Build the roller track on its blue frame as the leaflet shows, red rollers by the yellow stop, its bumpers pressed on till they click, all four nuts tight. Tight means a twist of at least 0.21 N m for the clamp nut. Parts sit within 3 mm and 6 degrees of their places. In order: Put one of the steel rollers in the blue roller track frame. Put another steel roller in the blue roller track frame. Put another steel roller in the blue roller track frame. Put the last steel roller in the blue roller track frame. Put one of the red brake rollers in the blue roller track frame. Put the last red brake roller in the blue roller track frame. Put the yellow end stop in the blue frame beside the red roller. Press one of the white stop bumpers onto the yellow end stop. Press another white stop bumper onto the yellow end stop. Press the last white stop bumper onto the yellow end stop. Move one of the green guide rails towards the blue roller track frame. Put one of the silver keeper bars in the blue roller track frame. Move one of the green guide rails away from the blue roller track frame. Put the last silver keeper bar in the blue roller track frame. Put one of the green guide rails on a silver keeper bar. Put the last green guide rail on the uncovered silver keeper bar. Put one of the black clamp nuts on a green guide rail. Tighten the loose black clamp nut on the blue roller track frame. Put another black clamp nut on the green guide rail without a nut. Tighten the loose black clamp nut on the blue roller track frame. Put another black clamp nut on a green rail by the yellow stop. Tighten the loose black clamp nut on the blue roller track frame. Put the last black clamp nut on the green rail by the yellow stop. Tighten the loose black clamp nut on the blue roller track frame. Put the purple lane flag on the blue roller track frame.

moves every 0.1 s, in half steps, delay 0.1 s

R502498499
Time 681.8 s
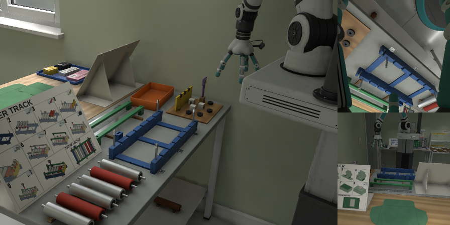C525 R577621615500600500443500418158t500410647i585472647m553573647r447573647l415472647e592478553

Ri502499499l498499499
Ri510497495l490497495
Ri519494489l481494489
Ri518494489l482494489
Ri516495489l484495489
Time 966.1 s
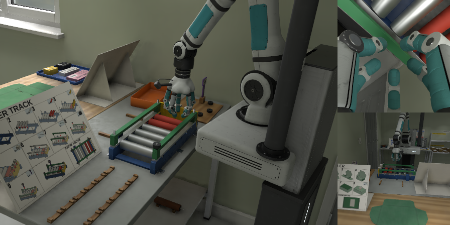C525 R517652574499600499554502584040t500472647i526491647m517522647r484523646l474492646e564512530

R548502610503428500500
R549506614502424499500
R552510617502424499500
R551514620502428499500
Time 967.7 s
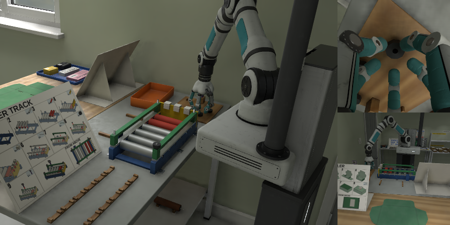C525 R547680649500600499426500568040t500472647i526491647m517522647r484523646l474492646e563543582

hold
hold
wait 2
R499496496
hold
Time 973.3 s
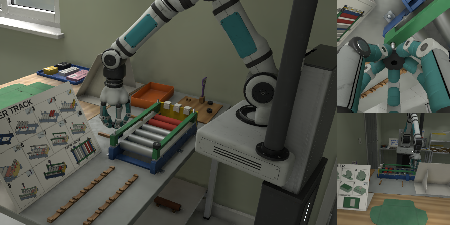C525 R457656546501600500587499450021t500483645i518495645m512515646r489516646l482494645e530525527

R503498500500500503500
R503498500
hold
Ri463508470m472470467r523467466l535518468
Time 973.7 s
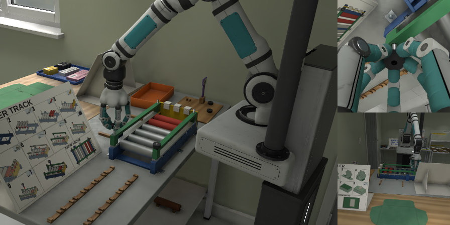C525 R457657546500600500587500451021t500483645i518495645m512515646r489516646l482494645e530525527

hold
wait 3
R504498502
R505498503
hold
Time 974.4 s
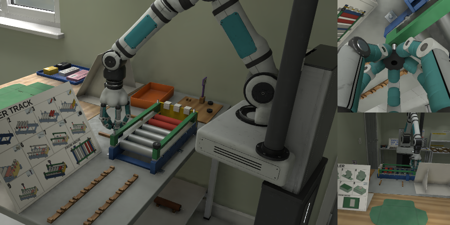C525 R457657546500600500587500450021t500483645i518495645m512515646r489516646l482494645e530525527

hold
Ri464508471m471471466r523466465l535518467
hold
R502504499
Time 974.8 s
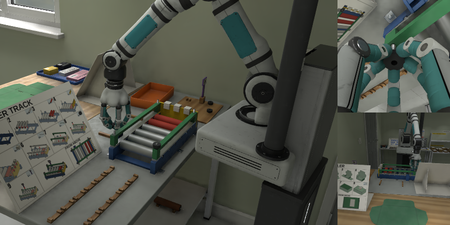C525 R457657546500600500587500450021t500483645i518495645m512515646r489516646l482494645e530525527

R500512500r523467466
R501516502
R502518503
R503516500
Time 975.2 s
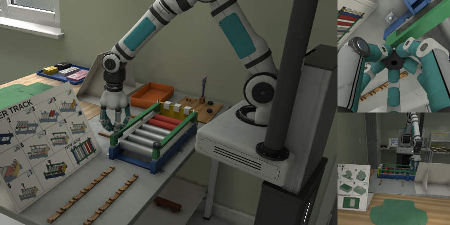C525 R457660546500600500587500450021t500483645i518495645m512515646r489516646l482494645e529526528

R503514500
hold
R503502500
hold
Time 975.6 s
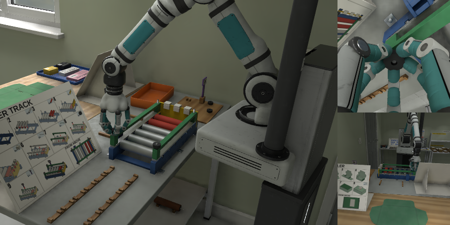C525 R457662546500600500587500450021t500483645i518495645m512515646r489516646l482494645e527527528

hold
Ri464507472l535519467
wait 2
R503500500500544500500
R503500500500588500500
R503500500500606500500
R503500500500608500500
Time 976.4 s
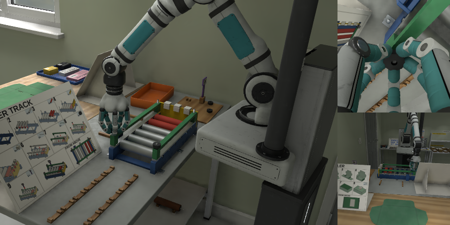C525 R457662546500600500574500433022t500483645i517495645m512515646r489516646l482495645e527527528

R503500500500608500500
R502498499500608500500
R502498499500608500500
R502498499500608500500t501526482m470471466r523466465l536519466
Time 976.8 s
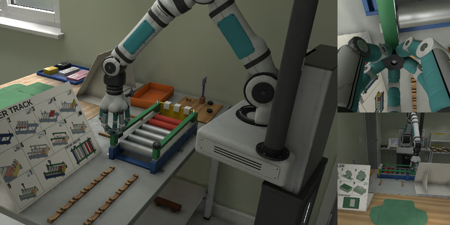C525 R457662546500600500495500400021t500483645i518495645m512515646r489516645l482495645e527527528

R500498500500608500500
R500498500500608500500
R500498500501606502500
R500498500501606502500
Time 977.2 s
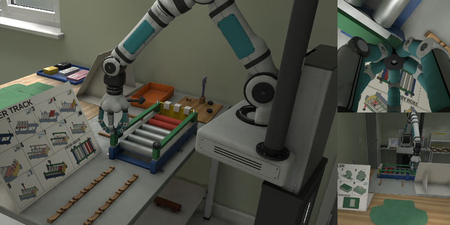C525 R457662546500600500433500426021t500483645i518495645m512515646r489516645l482495645e527527528

R500498500500608500500
R498498501500608500500
R498498501500608500500
R500498503500608503500
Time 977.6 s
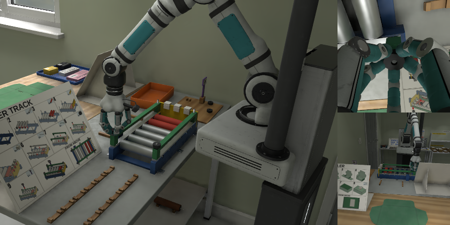C525 R457662546501600500400501505021t500482645i518494645m512515646r489516645l482495645e527527528

R500498503500608503500t501526482i465508473m469472465l535519467
R500498503500608500500
R500498503500608500500
R500498503500608500500
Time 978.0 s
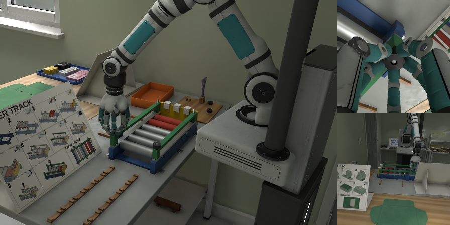C525 R457662546500600500426500568021t500483645i518495645m512515646r489516645l482495645e527527528

R500498503500608500500
R501498504500608500500
R502498503501606502500
R502498503501608502500
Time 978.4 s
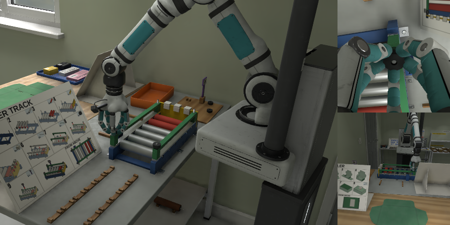C525 R457662546501600500507500600021t500482645i517495645m512515646r489516645l482495645e527527528

R502498503500608500500
R502498503500608500500
R502498503500608500500
R502498503500608500500
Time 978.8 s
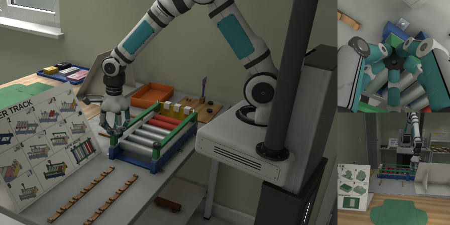C525 R457662546500600500575500566021t500483645i517495645m512515646r489516645l482495645e527527528

R504498502500606500500
R504498502500580500500
R504498502500538500500
hold
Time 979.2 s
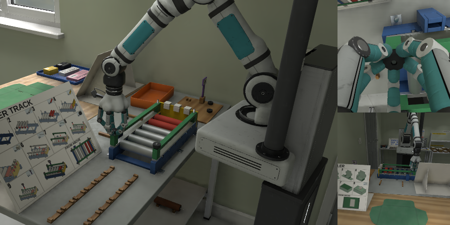C525 R457662546500600500600500500021t500483645i517495645m512515646r489516645l482495645e527527528

hold
Rt501519488i474505483m476477477r517474478l528513479
R503498500500496500500t500506497i492502496m492493495r506491495l509505495
R503496500500492500500t500499500i500500501m500500501r500500501l500501500
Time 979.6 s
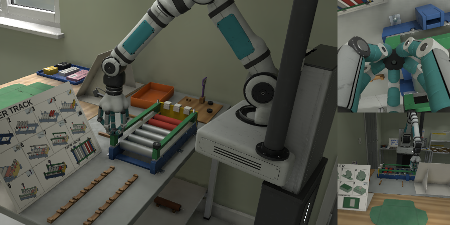C525 R457662546500600500600500496022t500482645i518495645m512515646r488516646l482494646e527527528

R504496499501488502500i501500500m500501500r500501500l500501500
R504498499501478502500t500500499m500500499l500501499
R504498499500462500500t500500499i500499499m500500499r500500499l500501499
R506498501500432500500t500498499i502499499m501502499r499502499l497501499
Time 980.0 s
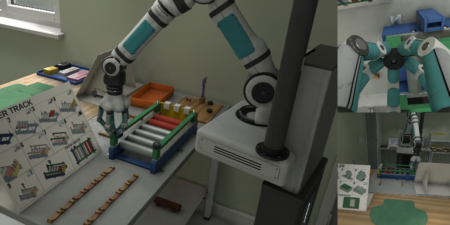C525 R457662546500600500600500509026t500480646i520495646m513517646r487517646l480493646e527527528

R504496502500406500500t500496499i503498499m502503499r498504499l496500499
R503496500500394500500m502503500r498503500
R502498499500392500500r499502500l499499500
R503498500498392501500t500499501l500500501
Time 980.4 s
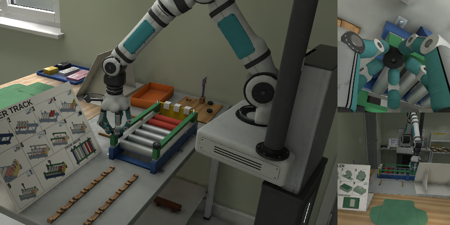C525 R457662546500600500571500570033t500476645i523493645m515520646r485520645l476493645e527527528

R503498500498392501500i501499501r500501501l499499501
R503498500500394500500t500499502i502499501m500501501r499501501
R503498500500396500500t500499501
R501498502500396500500
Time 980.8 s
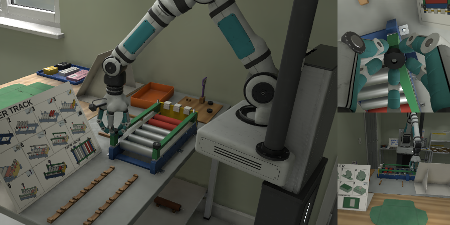C525 R457662546500600500500500600035t500475646i524492646m515521646r485521646l476492646e527527528

R501498502500396500500t500499500
R503498500500396500500
R503498500500396500500
R503498500500396500500
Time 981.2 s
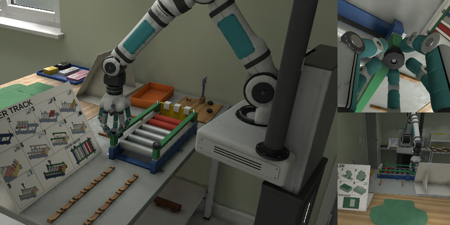C525 R457662546500600500430500572036t500474647i525492646m515521647r485521646l475492646e527527528

R503498500500398500500
R503498500500398500500
R503498500498396501500
R503498500498396501500
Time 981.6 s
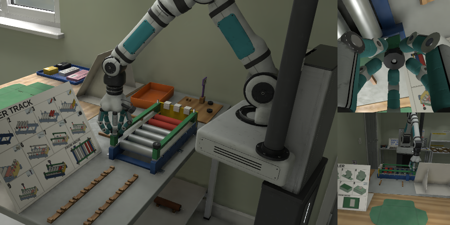C525 R457662546500600500400500503036t500474647i525492646m515521647r485521646l475492646e527527528

R503498500500396500500
R503498500501396502500
R503498500501398502500
R503498500500398500500
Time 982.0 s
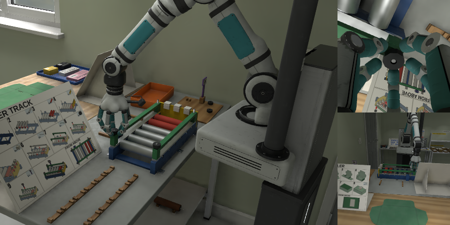C525 R457662546500600500426500433036t500474647i525492646m515521647r485521646l475492646e527527528

R503498500500396500500
R503498500500396500500
R503498500500398500500
R502498499500398500500
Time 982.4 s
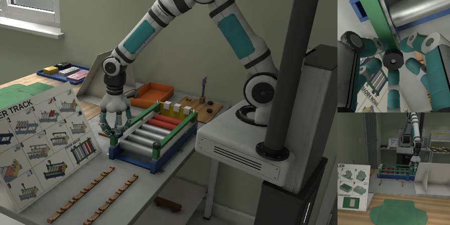C525 R457662546500600500484500401036t500474647i525492646m515521647r485521646l475492646e527527528

R501498502501396502500
R501498502501396502500
R503498500500396500500
R503498500500402500500
